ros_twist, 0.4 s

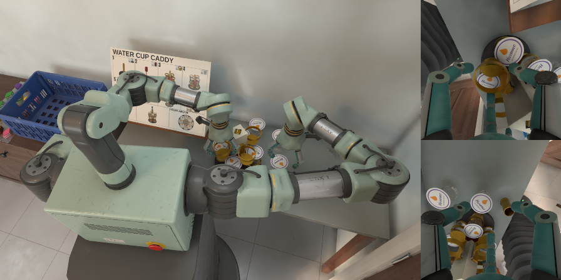R 336 -410 969, 0 0 -100, -90 44 0, 82, tips 0 -49 146, 42 25 146, -42 24 146. L 362 -174 952, 0 -1 -100, 100 9 0, 71, tips 0 44 146, 38 -21 146, -37 -22 146. Base. Camera -232 -266 1859, 56 13 -82, 12 -99 -7

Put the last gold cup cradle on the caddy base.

right_twist: {linear: {x: 0.000, y: 0.000, z: 0.000}, angular: {x: 0.00, y: 0.00, z: 0.00}}
right_gripper: {position: 0.082}
right_thumb: {thumb_x: 0.000, thumb_y: 0.000, thumb_z: 0.000}
right_index: {index_x: 0.000, index_y: 0.000, index_z: 0.000}
right_middle: {middle_x: 0.000, middle_y: 0.000, middle_z: 0.000}
left_twist: {linear: {x: -0.005, y: 0.034, z: 0.066}, angular: {x: 0.00, y: 0.00, z: 0.17}}
left_gripper: {position: 0.081}
left_thumb: {thumb_x: 0.000, thumb_y: 0.009, thumb_z: 0.000}
left_index: {index_x: 0.011, index_y: -0.008, index_z: 0.000}
left_middle: {middle_x: -0.011, middle_y: -0.008, middle_z: 0.000}
cmd_vel: {linear: {x: 0.000, y: 0.000}, angular: {z: 0.000}}
